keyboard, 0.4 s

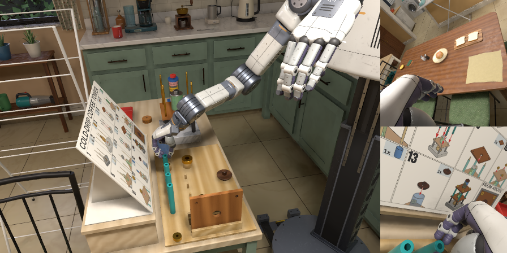R -122 631 844, 0 100 0, -94 0 34, 17, tips 15 30 124, 24 62 125, 6 62 126, -10 41 66, -22 39 59. L 192 211 486, 0 100 0, 76 0 64, 96, tips 15 12 123, 21 -106 124, 4 -106 125, -13 -107 122, -28 -104 102. Base. Camera 773, -3 52 85, 100 5 0

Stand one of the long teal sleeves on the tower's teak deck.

R> f4 x5 thumb 0 1 0 index 0 -5 0 middle 0 -2 0
